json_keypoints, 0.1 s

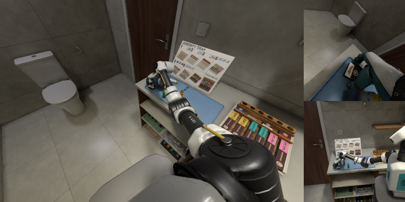R 629 -400 24, 0 0 -100, 91 42 0, 62, tips 15 8 124, 24 85 126, 6 85 125, -10 40 66, -21 39 60. Base. Head -32 47. Camera 83 -46 579, 55 -36 -76, -52 -85 2
{"arm": {"points": [629.0, -399.9, 143.8, 591.5, -417.3, 23.9, 666.2, -383.1, 23.7], "thumb": [14.8, 8.3, 124.4], "index": [23.7, 85.4, 125.6], "middle": [5.9, 85.5, 125.2], "ring": [-9.8, 40.1, 66.1], "little": [-21.3, 39.1, 60.0]}, "base": [0.0, 0.0, 0.000], "head": [-0.551, 0.815]}

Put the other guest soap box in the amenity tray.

{"arm": {"points": [629.1, -400.1, 144.0, 595.3, -415.9, 24.0, 662.8, -384.9, 23.9], "thumb": [16.8, 18.3, 124.4], "index": [21.7, 80.4, 125.6], "middle": [3.9, 82.5, 126.1], "ring": [-9.8, 40.1, 65.3], "little": [-21.0, 39.1, 60.0]}, "base": [-0.2, -0.2, 0.000]}
